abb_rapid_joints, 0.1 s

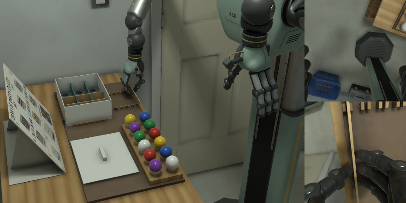R joints 67 95 -118 112 -36 -18 114, 266 -510 55, 9 -2 -100, 96 -25 9, 8, tips 0 -14 145, 23 11 146, 0 12 146, -23 12 146. L joints 151 55 -130 130 -81 32 -115, 396 295 447, 0 0 -100, 0 -100 0, 126, tips 0 76 145, 23 -74 147, 0 -74 147, -23 -74 147. Torso joints 872. Base. Camera 1145 987 1014, -47 -72 -51, -84 55 0
T_ROB_R: MoveAbsJ [67.2,94.7,-117.9,112.5,-36.1,-17.7,113.6], vmax, fine, tool0;
T_ROB_R: g_MoveTo 8.1;
T_ROB_R: Set_thumb [0.0,-13.6,145.0];
T_ROB_R: Set_index [23.0,11.5,146.1];
T_ROB_R: Set_middle [0.0,12.2,146.4];
T_ROB_R: Set_ring [-23.0,11.7,146.2];
T_ROB_L: MoveAbsJ [150.7,55.2,-129.8,129.6,-81.1,32.2,-114.8], vmax, fine, tool0;
T_ROB_L: g_MoveTo 126.1;
T_ROB_L: Set_thumb [0.0,75.7,144.9];
T_ROB_L: Set_index [23.0,-74.0,146.6];
T_ROB_L: Set_middle [0.0,-74.0,146.6];
T_ROB_L: Set_ring [-23.0,-74.0,146.6];
Set_torso [872.4];
Set_base [0.0,0.0,0.0];

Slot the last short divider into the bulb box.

T_ROB_R: MoveAbsJ [67.2,94.7,-117.9,112.5,-36.1,-17.7,113.5], vmax, fine, tool0;
T_ROB_R: g_MoveTo 6.1;
T_ROB_R: Set_thumb [0.0,-11.6,145.0];
T_ROB_R: Set_index [23.0,11.6,146.0];
T_ROB_R: Set_middle [0.0,11.6,146.4];
T_ROB_R: Set_ring [-23.0,10.7,146.2];
T_ROB_L: MoveAbsJ [150.6,55.2,-129.8,129.6,-81.1,32.2,-114.8], vmax, fine, tool0;
